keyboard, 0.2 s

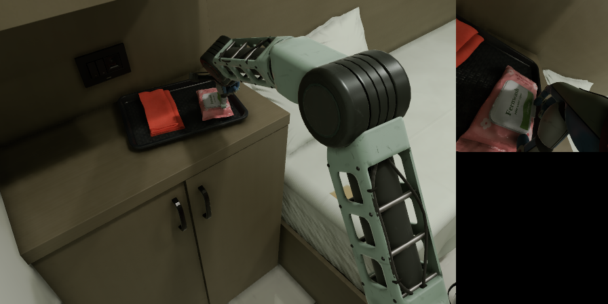R -42 569 859, -1 100 -1, 6 1 100, 35, tips 13 7 93, 13 71 93, 5 37 62, -8 34 55, -18 33 50. Camera 1481, -4 67 74, 100 5 0

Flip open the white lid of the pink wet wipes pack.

> f2 s1 i1 x8 thumb 0 6 -3 index 0 -5 -3
